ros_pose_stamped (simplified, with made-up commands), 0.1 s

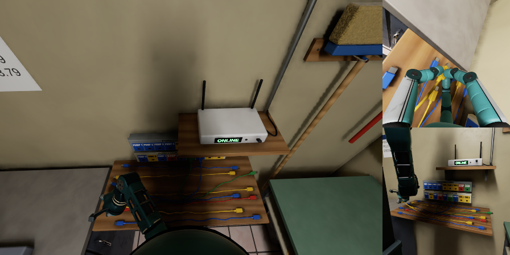R 384 367 969, 30 65 -70, 91 1 41, 6, tips 0 -15 152, 2 1 150, -14 8 152. Base. Camera 110 -2 1733, 68 -2 -73, -3 -100 0
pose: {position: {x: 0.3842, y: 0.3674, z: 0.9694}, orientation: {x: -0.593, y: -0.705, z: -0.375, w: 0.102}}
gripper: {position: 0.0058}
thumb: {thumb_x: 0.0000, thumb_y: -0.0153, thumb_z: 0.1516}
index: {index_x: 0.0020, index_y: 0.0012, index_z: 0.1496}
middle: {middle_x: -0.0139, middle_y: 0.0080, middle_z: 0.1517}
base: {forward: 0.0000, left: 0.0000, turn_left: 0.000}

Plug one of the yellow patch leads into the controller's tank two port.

pose: {position: {x: 0.4093, y: 0.3596, z: 0.9752}, orientation: {x: -0.648, y: -0.646, z: -0.397, w: 0.077}}
gripper: {position: 0.0000}
thumb: {thumb_x: 0.0000, thumb_y: -0.0024, thumb_z: 0.1448}
index: {index_x: -0.0030, index_y: -0.0029, index_z: 0.1465}
middle: {middle_x: 0.0011, middle_y: -0.0050, middle_z: 0.1417}
base: {forward: 0.0002, left: 0.0000, turn_left: 0.000}
